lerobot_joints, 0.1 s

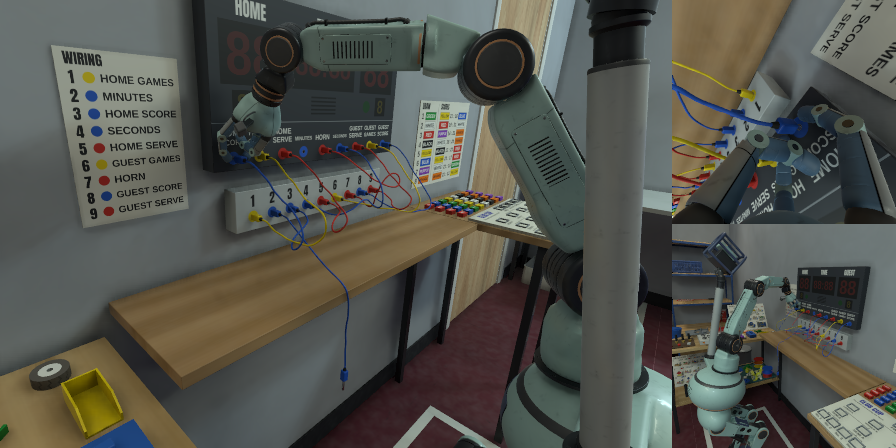R joints -30 17 65 -22 60 31, 591 247 1130, 54 2 -84, 84 5 54, 38, tips 0 28 102, 23 13 147, -23 13 147. Torso joints 154. Base. Camera -92 719 1262, 62 -72 -32, -74 -67 5
{"j1.pos": -30.1, "j2.pos": 16.8, "j3.pos": 65.3, "j4.pos": -22.3, "j5.pos": 59.6, "j6.pos": 31.4, "grip.pos": 27, "thumb_x.pos": 0.0, "thumb_y.pos": 28.0, "thumb_z.pos": 102.5, "index_x.pos": 23.4, "index_y.pos": 13.3, "index_z.pos": 146.6, "middle_x.pos": -23.4, "middle_y.pos": 12.8, "middle_z.pos": 146.8, "t1.pos": 153.8, "forward.pos": 0.0, "left.pos": 0.0, "turn_left.pos": 0.0}

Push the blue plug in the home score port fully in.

{"j1.pos": -30.2, "j2.pos": 16.5, "j3.pos": 65.6, "j4.pos": -22.1, "j5.pos": 59.8, "j6.pos": 32.0, "grip.pos": 27, "thumb_x.pos": 0.0, "thumb_y.pos": 28.1, "thumb_z.pos": 102.4, "index_x.pos": 23.1, "index_y.pos": 13.2, "index_z.pos": 146.7, "middle_x.pos": -23.6, "middle_y.pos": 12.7, "middle_z.pos": 146.4, "t1.pos": 153.8, "forward.pos": 0.0, "left.pos": 0.0, "turn_left.pos": 0.0}
